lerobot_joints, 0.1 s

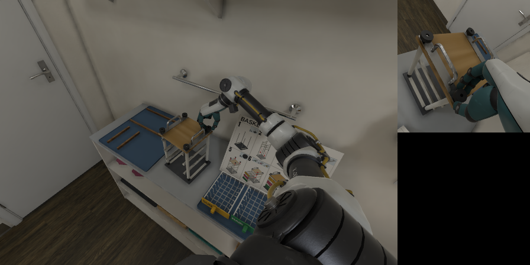R joints 19 58 83 82 -78 -44, 462 -503 255, 0 0 -100, 78 63 0, 20, tips 15 29 125, 24 65 126, 6 64 125, -10 41 66, -22 39 59. Torso joints 459. Base. Head -43 43. Camera 52 -64 786, 53 -50 -68, -68 -73 0
{"j1.pos": 18.9, "j2.pos": 58.3, "j3.pos": 83.1, "j4.pos": 82.1, "j5.pos": -78.1, "j6.pos": -44.4, "grip.pos": 21, "thumb_x.pos": 15.1, "thumb_y.pos": 29.0, "thumb_z.pos": 124.6, "index_x.pos": 23.6, "index_y.pos": 64.8, "index_z.pos": 125.6, "middle_x.pos": 5.9, "middle_y.pos": 63.6, "middle_z.pos": 124.9, "ring_x.pos": -9.9, "ring_y.pos": 40.5, "ring_z.pos": 66.0, "little_x.pos": -21.5, "little_y.pos": 38.8, "little_z.pos": 59.4, "t1.pos": 458.8, "forward.pos": 0.0, "left.pos": 0.0, "turn_left.pos": 0.0, "pan.pos": -43.0, "tilt.pos": 43.0}

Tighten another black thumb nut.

{"j1.pos": 19.5, "j2.pos": 58.0, "j3.pos": 82.5, "j4.pos": 82.3, "j5.pos": -79.0, "j6.pos": -45.3, "grip.pos": 3, "thumb_x.pos": 15.6, "thumb_y.pos": 40.4, "thumb_z.pos": 121.8, "index_x.pos": 23.1, "index_y.pos": 61.1, "index_z.pos": 124.2, "middle_x.pos": 5.9, "middle_y.pos": 61.1, "middle_z.pos": 123.9, "ring_x.pos": -9.9, "ring_y.pos": 40.5, "ring_z.pos": 63.3, "little_x.pos": -20.9, "little_y.pos": 39.1, "little_z.pos": 57.1, "t1.pos": 458.8, "forward.pos": 0.0, "left.pos": 0.0, "turn_left.pos": 0.0, "pan.pos": -42.9, "tilt.pos": 42.8}
